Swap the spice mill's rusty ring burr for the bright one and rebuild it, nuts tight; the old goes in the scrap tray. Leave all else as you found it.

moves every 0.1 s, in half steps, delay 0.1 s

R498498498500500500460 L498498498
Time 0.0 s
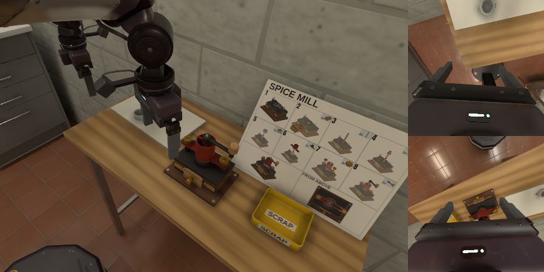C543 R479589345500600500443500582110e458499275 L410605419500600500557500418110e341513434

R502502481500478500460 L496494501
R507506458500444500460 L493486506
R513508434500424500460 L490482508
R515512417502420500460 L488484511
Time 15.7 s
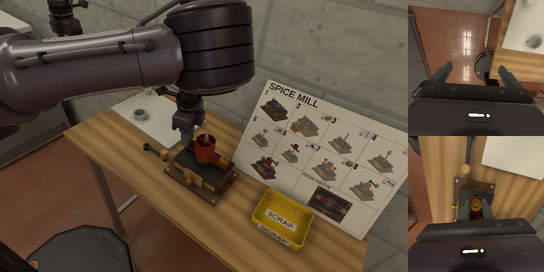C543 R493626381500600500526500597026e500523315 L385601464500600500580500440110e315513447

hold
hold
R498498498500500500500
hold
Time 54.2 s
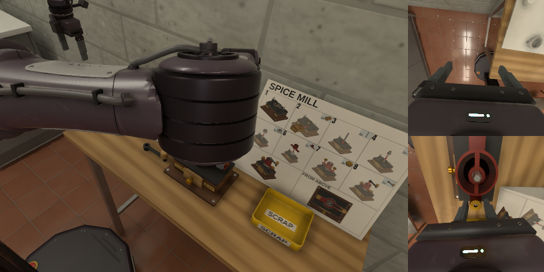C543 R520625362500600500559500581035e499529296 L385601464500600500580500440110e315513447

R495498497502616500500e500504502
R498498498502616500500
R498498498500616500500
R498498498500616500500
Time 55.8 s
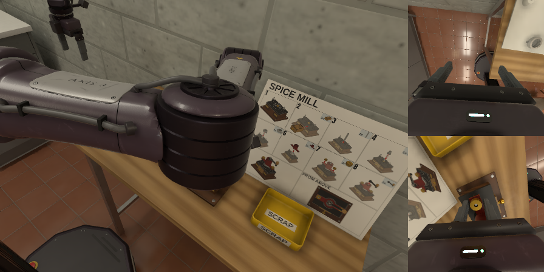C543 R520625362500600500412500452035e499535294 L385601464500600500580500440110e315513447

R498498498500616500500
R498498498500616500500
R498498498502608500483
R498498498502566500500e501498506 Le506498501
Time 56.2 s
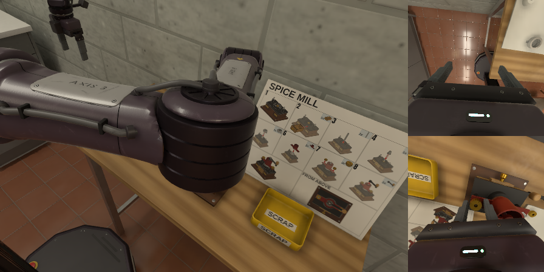C543 R520625362500600500408500538035e499536294 L385601464500600500580500440110e315513447

R498498498500522500500
hold
hold
hold
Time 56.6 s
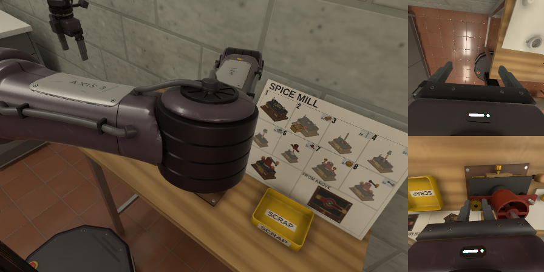C543 R520625362500600500417500555027e499536294 L385601464500600500580500440110e315513447

R498498500500492500500
R498498500500450500500
R498498500500406500490
R498498500500388500500
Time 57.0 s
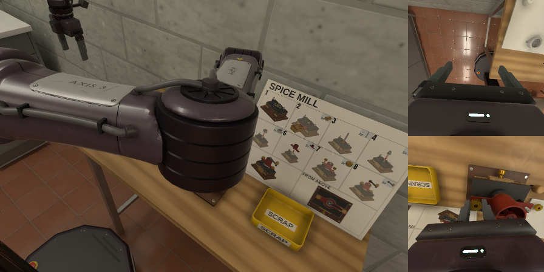C543 R520625362500600500405500531026e499536294 L385601464500600500580500440110e315513447

R498498500500384500500e502492508
R498498500500384500500
R498498500500384500500
R496498501500384500500
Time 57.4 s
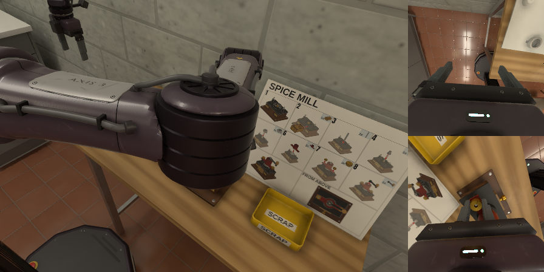C543 R520625362500600500423500437026e499535294 L385601464500600500580500440110e315513447

R496498499500384500500e501490506
R496498499500384500500
R496498499500384500500
R496498499500384500500
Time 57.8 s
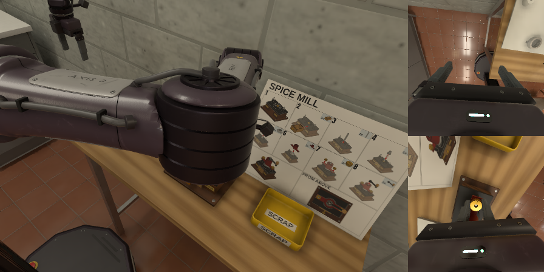C543 R520625362500600500490500401026e499533294 L385601464500600500580500440110e315512447

R496498499500382500500e502490508
R496498499500382500500
R496498499500384500500
R496498499500384500500
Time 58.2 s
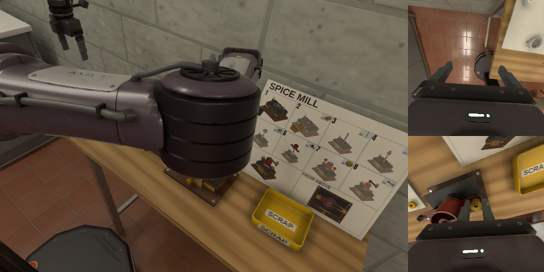C543 R520625362500600500572500430026e499532295 L385601464500600500580500440110e315512447

R496498499500384500500e501490506
R498498498502384500500
R498498498500384500500
R498498498500384498500e501486512
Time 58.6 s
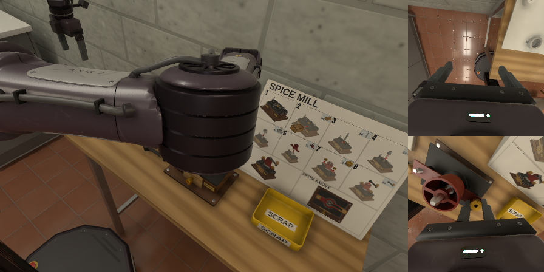C543 R520625362500600500597500523026e499531295 L385601464500600500580500440110e315512447

R498498498500384498500
R498498498500384500500
R498498498500392500510
R498498498500434500509
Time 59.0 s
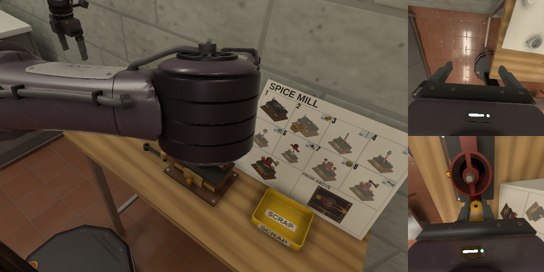C543 R520625362500600500553500585026e499529296 L385601464500600500580500440110e315513447

R498498498500478500500
hold
hold
hold
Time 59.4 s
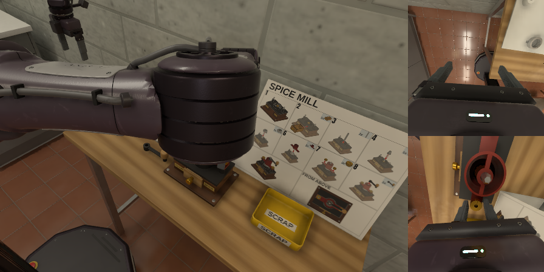C543 R520625362500600500536500593035e499528296 L385601464500600500580500440110e315513447

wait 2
R498498498502550500500
R498498498502600500500e501502506
R500500498500614500500
R500498498500616500500
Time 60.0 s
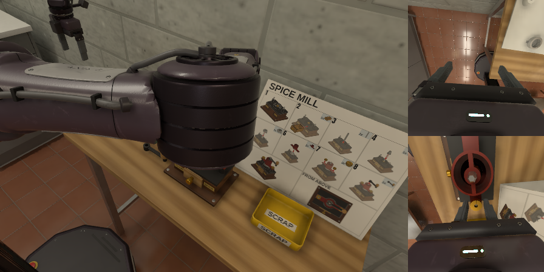C543 R520625362500600500568500574035e499529295 L385601464500600500580500440110e315513447

R498498498500616500500
R496498499500616500500
R498498498500616500500e502502508
R498498498500616500500
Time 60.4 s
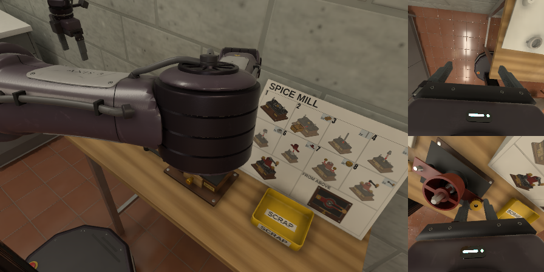C543 R520625362500600500600500494035e499531295 L385601464500600500580500440110e315513447

R498498500500616500500
R498500498500616500500
R498498498500616500500
R498498498500616500500e502500502
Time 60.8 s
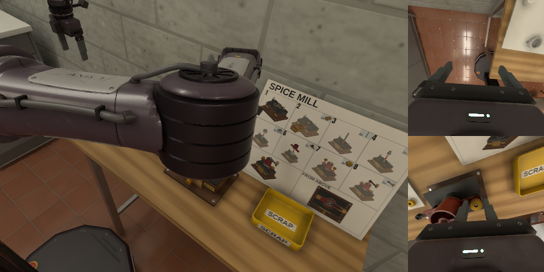C543 R520625362500600500557500418035e499533295 L385601464500600500580500440110e315513447

R498498498500616500500 Le505502505
R498500498500616500500
R498500498500616500500
R498496500500616500500e501500506
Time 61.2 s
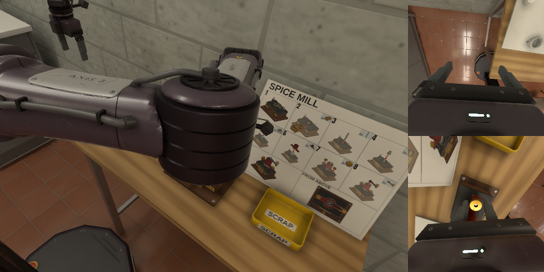C543 R520625362500600500461500408035e499534294 L385601464500600500580500440110e315513447

R498498498500616500500
R498498498500616500500
R498498498500616500500
R498498498500616500500
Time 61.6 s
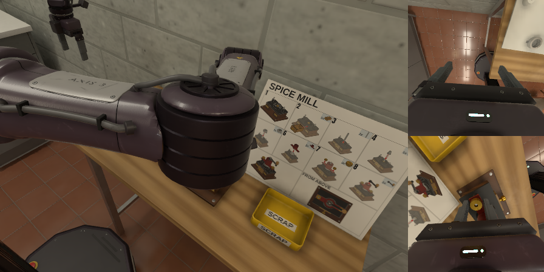C543 R520625362500600500404500473035e499535294 L385601464500600500580500440110e315513447

R498498498500616500500e501500506
R498498498500608500483
R498498500500566500500
R498500498500522500500
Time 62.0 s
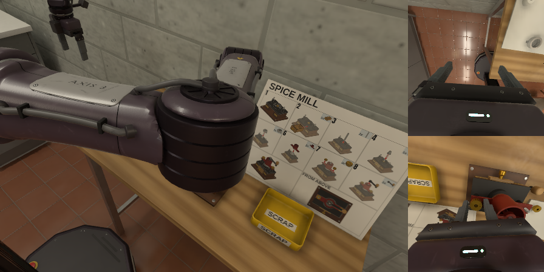C543 R520625362500600500414500552035e499536294 L385601464500600500580500440110e315513447

hold
R498498498500492500500
R498498498500450500500
R498498498500406500500
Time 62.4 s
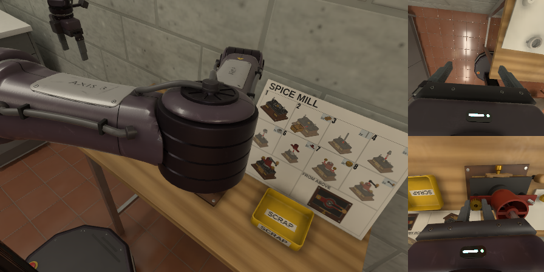C543 R520625362500600500415500553026e499536294 L385601464500600500580500440110e315513447

R498498498500388500500e501488506
R498498498500384500500
R498498498500384500500
R498498498500384500500
